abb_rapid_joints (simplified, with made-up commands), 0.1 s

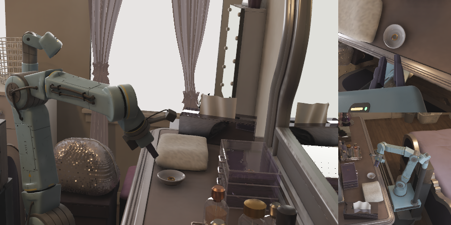R joints 30 -18 1 110 8 95 91, 351 -29 108, 42 44 -79, 50 -84 -20, 18. Torso joints 343. Base. Camera 438 -1130 537, -4 96 -27, 100 6 6
MoveAbsJ [29.7,-17.6,0.9,109.6,8.4,95.1,91.2], v10, fine, tool0;
g_MoveTo 17.9;
Set_torso [343.4];
Set_base [0.0,0.0,0.0];

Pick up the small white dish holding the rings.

MoveAbsJ [33.3,-17.3,2.6,112.9,12.5,90.8,100.2], v150, fine, tool0;
Set_base [0.0,-0.2,0.0];
